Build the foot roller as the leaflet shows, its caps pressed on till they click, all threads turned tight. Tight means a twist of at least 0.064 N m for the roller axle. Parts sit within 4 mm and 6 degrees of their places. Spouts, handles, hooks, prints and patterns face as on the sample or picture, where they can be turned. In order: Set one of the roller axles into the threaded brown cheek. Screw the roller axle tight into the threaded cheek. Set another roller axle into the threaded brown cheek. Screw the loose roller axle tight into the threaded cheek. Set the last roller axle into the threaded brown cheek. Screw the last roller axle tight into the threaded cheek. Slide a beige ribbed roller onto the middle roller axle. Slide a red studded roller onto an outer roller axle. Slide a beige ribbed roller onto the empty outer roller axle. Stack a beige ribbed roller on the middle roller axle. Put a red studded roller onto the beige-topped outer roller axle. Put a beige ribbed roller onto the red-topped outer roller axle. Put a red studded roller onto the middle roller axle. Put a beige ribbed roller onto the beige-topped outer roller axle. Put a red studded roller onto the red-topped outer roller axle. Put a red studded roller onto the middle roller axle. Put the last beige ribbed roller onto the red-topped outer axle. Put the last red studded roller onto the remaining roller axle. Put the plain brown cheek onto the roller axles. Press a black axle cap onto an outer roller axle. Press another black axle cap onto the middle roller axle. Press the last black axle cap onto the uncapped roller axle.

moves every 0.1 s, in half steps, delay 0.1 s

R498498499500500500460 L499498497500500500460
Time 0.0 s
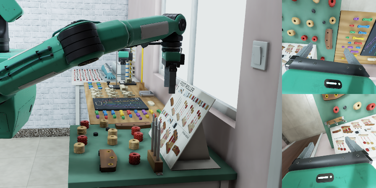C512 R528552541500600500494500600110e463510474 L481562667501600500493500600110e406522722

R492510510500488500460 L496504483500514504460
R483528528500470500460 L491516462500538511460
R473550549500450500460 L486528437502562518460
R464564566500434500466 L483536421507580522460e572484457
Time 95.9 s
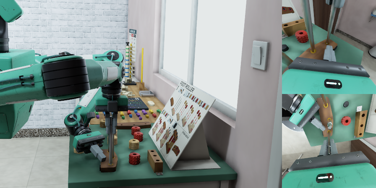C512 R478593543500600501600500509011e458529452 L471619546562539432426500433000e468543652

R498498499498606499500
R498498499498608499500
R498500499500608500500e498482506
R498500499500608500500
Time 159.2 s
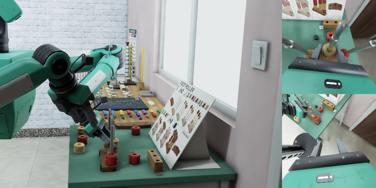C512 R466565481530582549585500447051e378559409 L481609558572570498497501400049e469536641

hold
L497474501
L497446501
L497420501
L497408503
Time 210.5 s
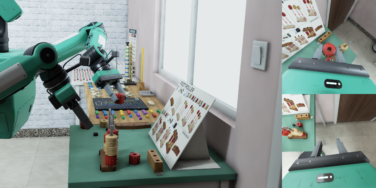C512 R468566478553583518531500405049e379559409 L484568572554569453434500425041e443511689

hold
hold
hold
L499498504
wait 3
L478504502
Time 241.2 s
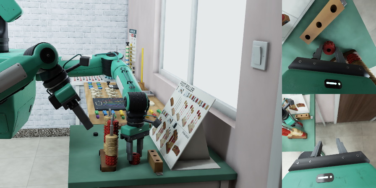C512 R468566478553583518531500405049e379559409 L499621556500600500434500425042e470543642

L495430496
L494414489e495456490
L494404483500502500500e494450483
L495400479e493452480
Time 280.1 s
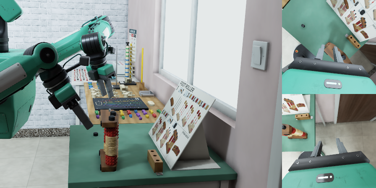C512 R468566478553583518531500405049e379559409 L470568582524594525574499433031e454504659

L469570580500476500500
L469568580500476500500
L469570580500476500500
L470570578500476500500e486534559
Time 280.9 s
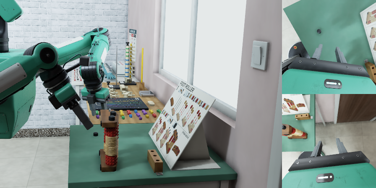C512 R468566478553583518531500405049e379559409 L458598614513594531593500462046e449518685

L471568577500476500500
L474562569499478502500
L480544552501484503500
L487526534502492501500
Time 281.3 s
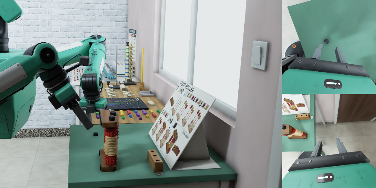C512 R468566478553583518531500405049e379559409 L453612630507594533598500478046e443527698

L494512515501496498500
hold
L497498501
hold
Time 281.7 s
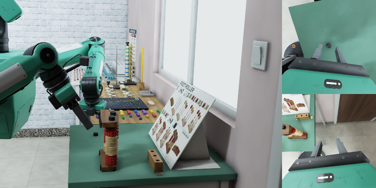C512 R468566478553583518531500405049e379559409 L452614632507594533598500481046e441530701

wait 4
L500500500
hold
hold
hold
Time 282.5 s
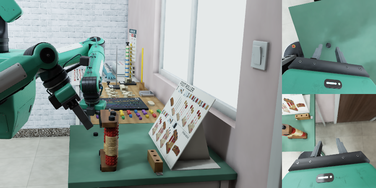C512 R468566478553583518531500405049e379559409 L452614632507594533598500481046e441530701

L499516504
L500532506
L499544508
L500544506
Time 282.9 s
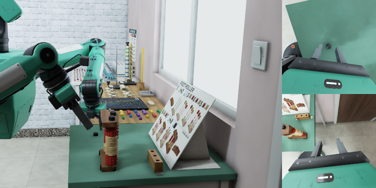C512 R468566478553583518531500405049e379559409 L452618633507594533598500481046e442532701

L499532504500500500500
L497518503
hold
hold
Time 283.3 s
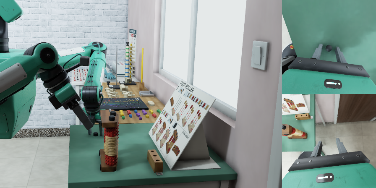C512 R468566478553583518531500405049e379559409 L452625634506594534598500481046e443537701

hold
L500500500500500500460
L500500500500500500460
L499498502500500500460
L497498501500500500475
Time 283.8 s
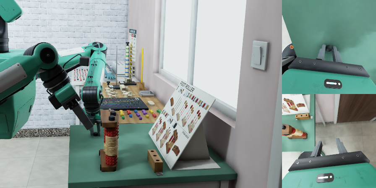C512 R468566478553583518531500405049e379559409 L453625633506594534598500481021e443537700

hold
hold
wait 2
L500480500500502500500e497482501
L502460494499504497500e495470496
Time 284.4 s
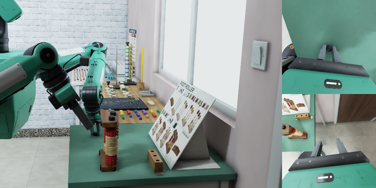C512 R468566478553583518531500405049e379559409 L452625633506594534598501481021e443537700

L506442474499510497500
L511432455500518500500
L517424438500524500500
L518424430500526500500
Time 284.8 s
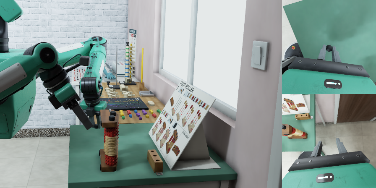C512 R468566478553583517531500405049e379559409 L454612627510594533596500471021e444529697

L518424425500528500500
L520426426500530500500
L520426424500530500500e518450441
L518426425500528500500
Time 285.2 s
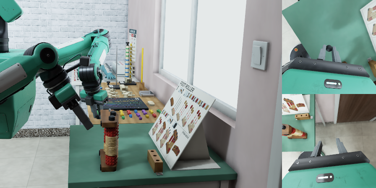C512 R468566478553583517531500405049e379559409 L459596611516594530588500452021e450520685

L518424425498528499500
L518426425498528499500
L519428424500530500500
L519434422500530500500e510468440
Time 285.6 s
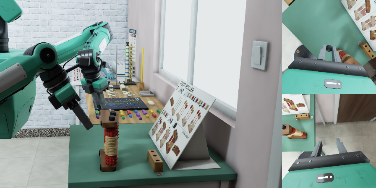C512 R468566478553583517531500405049e380559409 L463581595522594526576500435021e452511673

L520454420498532499500e513480439
L520472420498532499500e516490435
L516488435499526497500
L509494459499516497500
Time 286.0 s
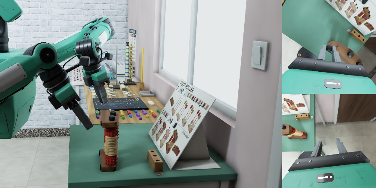C512 R468566478553583517531500405049e379559409 L466573580527594521562500421021e455506660

L502498484
L499500497500502500500
hold
hold
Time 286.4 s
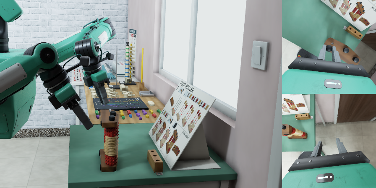C512 R468566478553583517531500405049e380559409 L468572574529594519555500417021e456506656

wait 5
L497498503
hold
hold
hold
L513502501
L524506499
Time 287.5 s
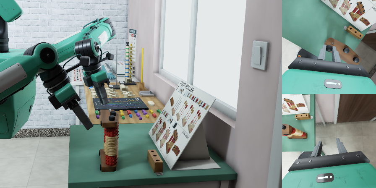C512 R468566478553583518531500405049e379559409 L468572574529594519556500417021e456506656

L524512499
L517514500
L508516501
L502516501
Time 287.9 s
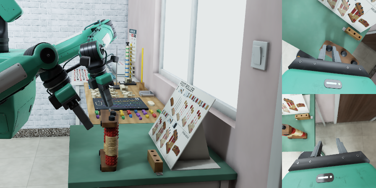C512 R468566478553583518531500405049e379559409 L472574574528594519556500417021e458508656

L497518501
L497518501
L499520504
L499518504
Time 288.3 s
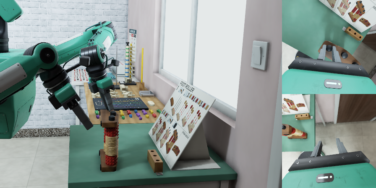C512 R468566478553583518531500405049e379559409 L473579574529594519556500417021e459510655

L499518504
L499520504
hold
hold
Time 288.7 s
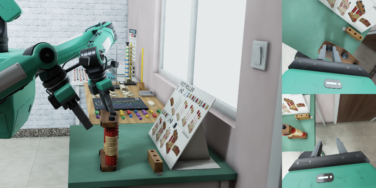C512 R468566478553583518531500405049e379558409 L473579573530593519556499417021e459511655

hold
L499512504
L499506504
L497502503
L497500503499500502510
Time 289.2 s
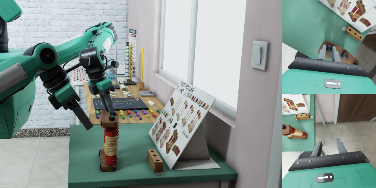C512 R468566478553583518531500405049e380559409 L473579573529594519555500417021e459511655

L497498503
hold
hold
hold
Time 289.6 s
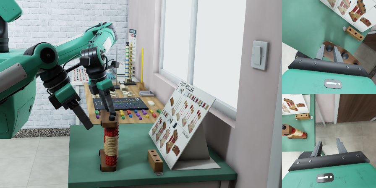C512 R468566478553583518531500405049e380559409 L473579574529594519555500417031e459511655

hold
L497482503
L495464507e489480506
L488452521e481472521
L479450537
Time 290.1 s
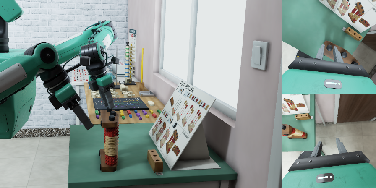C512 R468566478553583518531500405049e379559409 L473575574529594519556500417031e458509656

L467452558
L460458572500500500539
L457460580
L456462582e453486578
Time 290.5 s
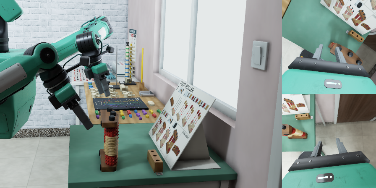C512 R468566478553583518531500405049e379559409 L466566587529594519555499417054e452505667

L457468580
L457476573
L469486554
L480494535
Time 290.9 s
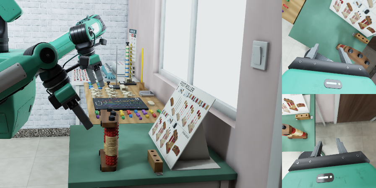C512 R468566478553583518531500405049e379559409 L457560602529594519555499417070e442503683

L490500515
L495500507
hold
hold
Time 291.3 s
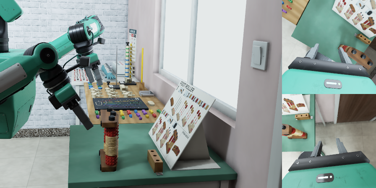C512 R468566478553583518531500405049e379559409 L456560605529594519555500417070e439504688

hold
hold
hold
hold
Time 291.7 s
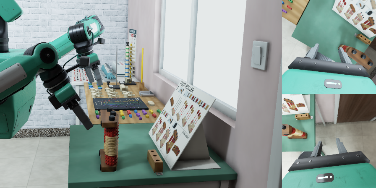C512 R468566478553583518531500405049e379559409 L456560605529594519555500417070e439504688

hold
hold
hold
hold
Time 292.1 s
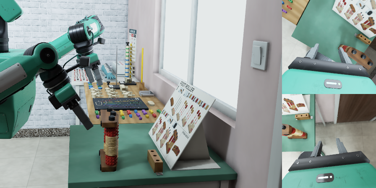C512 R468566478553583518531500405049e379559409 L456560605529594519555500417070e439504688

done
